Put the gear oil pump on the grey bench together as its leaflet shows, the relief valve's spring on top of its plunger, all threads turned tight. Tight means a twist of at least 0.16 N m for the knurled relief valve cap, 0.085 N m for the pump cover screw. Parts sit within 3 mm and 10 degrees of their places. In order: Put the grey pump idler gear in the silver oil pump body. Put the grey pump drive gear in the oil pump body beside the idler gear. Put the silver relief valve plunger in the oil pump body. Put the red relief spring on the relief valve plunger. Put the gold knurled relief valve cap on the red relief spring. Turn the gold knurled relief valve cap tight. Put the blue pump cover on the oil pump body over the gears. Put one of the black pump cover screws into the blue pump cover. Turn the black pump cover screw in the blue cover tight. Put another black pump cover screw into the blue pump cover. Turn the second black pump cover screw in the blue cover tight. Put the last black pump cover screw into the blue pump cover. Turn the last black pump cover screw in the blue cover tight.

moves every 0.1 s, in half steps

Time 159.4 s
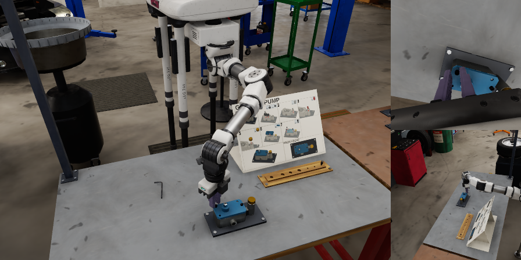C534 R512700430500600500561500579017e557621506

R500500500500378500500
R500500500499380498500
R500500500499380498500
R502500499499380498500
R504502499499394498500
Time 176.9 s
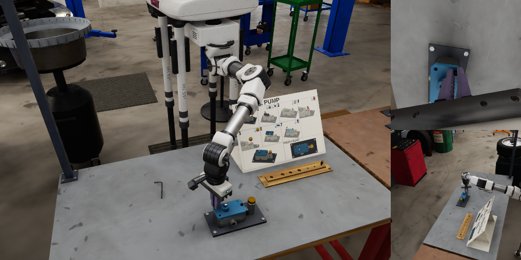C534 R513702430501600500437500578008e555617505

R499500502501528502500
R499500502501574502500
R499500502501612502500
R499500502501628502500
R499500502502630501500
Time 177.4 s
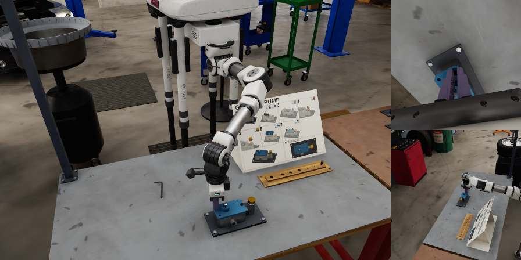C534 R513702430500600500496500600008e556619505

R501500502502630501500
R501500502502630501500
R500500500501630502500
R498500501501630502500
R498500501502630501500
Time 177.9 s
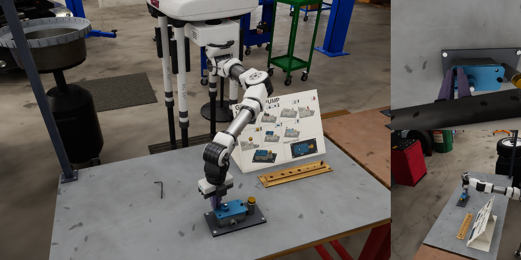C534 R513702430500600500593500538008e558623506

R498500501502630501500
R498500501502628501500
R498500501501628502500
R498500501501628502500
R498500501501630504500
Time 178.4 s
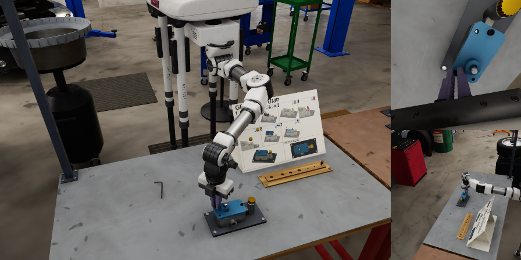C534 R513702430501600500575499434008e559626506

R498500501503630503500
R498500501502630501500
R498500501502628501500
R498502501501628502500
R498502501502628501500
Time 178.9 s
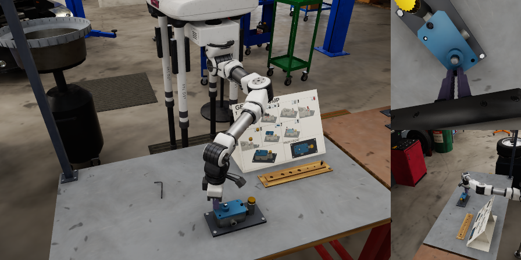C534 R513702430500600500475500403008e560629506

R498502501502630501500
R498502501502630501500
R499502502502630501500
R499502502502628501500
R499502502502628501500
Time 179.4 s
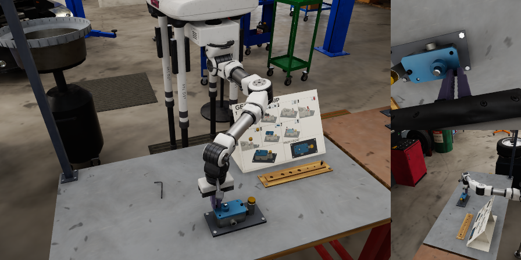C534 R513703430501600500402500479008e560631506

R499502502502628501500
R499502502502604501500
R499502502502556501500
hold
R499500502500502500500
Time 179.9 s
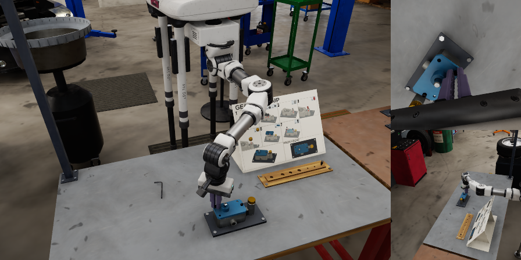C534 R513703430500600500407500537008e560632506

hold
hold
R500500500500500500500
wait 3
R500500500500500500510
R500500500500500500509
hold
hold
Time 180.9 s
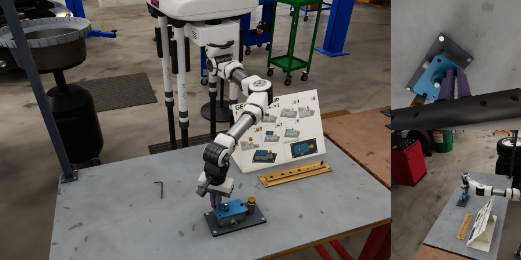C534 R513703430500600500407500537008e560632506

hold
hold
R500500500500498500500
R499494502500482500500
R497488503500462500500
R496490501500428500500
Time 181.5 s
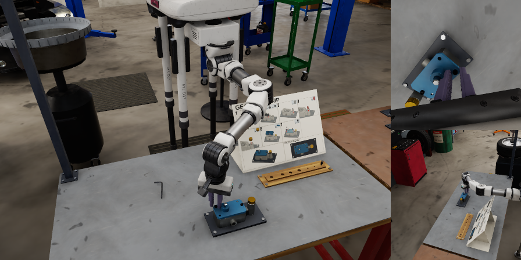C534 R512702430500600500403500526017e561631506

R496496501500398500500
R498500501500378500500
R498500501499372498500
R500500500499370498500
R500500500499370498500
